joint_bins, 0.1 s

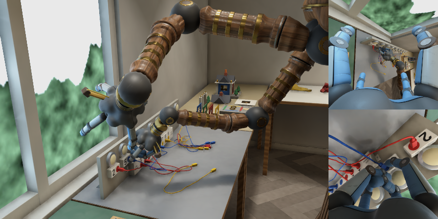R joints -26 29 -8 74 -15 -68 30, 835 115 119, 63 6 -77, 77 7 63, 0, tips 0 18 151, 23 0 179, 0 -24 110, -22 0 178. L joints -5 103 112 104 -61 -114 57, 704 455 439, 61 -61 -51, 56 -13 82, 195, tips 0 110 179, 110 0 179, 0 -110 179, -110 0 179. Torso joints 424. Base. Camera 186 1275 747, 37 -88 -29, -93 -38 -3

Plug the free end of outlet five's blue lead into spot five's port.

126 127 128 128 123 127 135 0 128 128 128 128 128 128 128 128 128 128 128 128 128 128 128 128 128 128 128 255 128 128 128 128 128 128 128 128 128 128 128 128 128 128 128 128
